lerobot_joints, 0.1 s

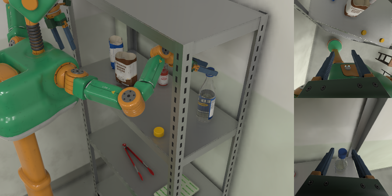R joints 76 83 -53 104 52 -67 -136, 483 -432 1274, 80 -35 -48, -39 -92 1, 58. L joints 150 46 -90 124 -37 88 98, 217 81 1283, 13 -21 -97, 23 -95 23, 56. Torso joints 945. Camera -415 -979 1908, 58 56 -60, 69 -72 -1
{"right_j1.pos": 76.3, "right_j2.pos": 82.7, "right_j3.pos": -53.1, "right_j4.pos": 103.5, "right_j5.pos": 52.2, "right_j6.pos": -67.3, "right_j7.pos": -136.2, "right_grip.pos": 73, "left_j1.pos": 149.8, "left_j2.pos": 45.9, "left_j3.pos": -89.6, "left_j4.pos": 123.9, "left_j5.pos": -36.8, "left_j6.pos": 87.6, "left_j7.pos": 97.7, "left_grip.pos": 70, "t1.pos": 945.0}

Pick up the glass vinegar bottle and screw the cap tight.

{"right_j1.pos": 76.2, "right_j2.pos": 84.7, "right_j3.pos": -52.8, "right_j4.pos": 106.8, "right_j5.pos": 52.9, "right_j6.pos": -68.2, "right_j7.pos": -134.7, "right_grip.pos": 100, "left_j1.pos": 149.9, "left_j2.pos": 46.0, "left_j3.pos": -89.5, "left_j4.pos": 123.9, "left_j5.pos": -36.7, "left_j6.pos": 87.6, "left_j7.pos": 97.8, "left_grip.pos": 70, "t1.pos": 945.0}
